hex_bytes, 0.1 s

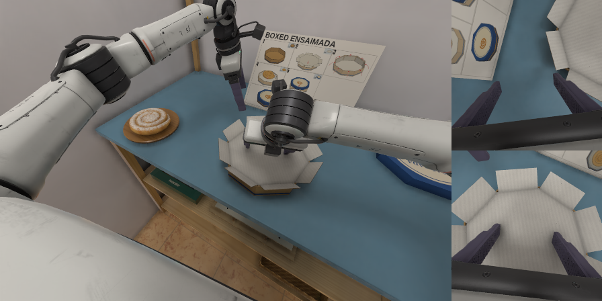R 126 366 346, 12 84 53, 97 0 -22, 104. L 59 306 542, 29 94 18, -6 20 -98, 104. Base. Camera 434, 0 74 67, 100 0 0

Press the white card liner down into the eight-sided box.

7D97FD83D8008008002FC7FD7DC80383B82B767305800800800
